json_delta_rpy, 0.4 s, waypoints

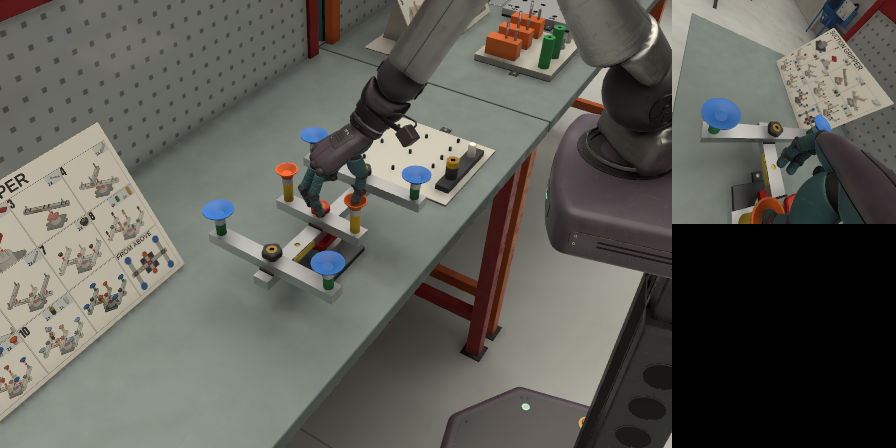R 483 103 177, -1 -1 -100, 79 61 -2, 49, tips 16 15 124, 24 79 125, 6 79 125, -10 41 66, -22 39 60. Base. Camera 165 952 909, 27 -71 -65, -94 -35 0

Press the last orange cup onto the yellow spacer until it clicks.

{"arm": {"position": {"x": -4.3, "y": -3.7, "z": 13.3}, "rotation": {"roll": 0.5, "pitch": -0.6, "yaw": 0.1}, "thumb": {"thumb_x": -1.6, "thumb_y": 0.4, "thumb_z": 1.3}, "index": {"index_x": 0.4, "index_y": 0.7, "index_z": 0.4}, "middle": {"middle_x": -0.1, "middle_y": -0.9, "middle_z": -0.1}, "ring": {"ring_x": 0.0, "ring_y": 0.1, "ring_z": 0.1}, "little": {"little_x": 0.3, "little_y": 0.0, "little_z": 0.0}}, "base": {"forward": 0.1, "left": -0.2, "turn_left": 0.0}}
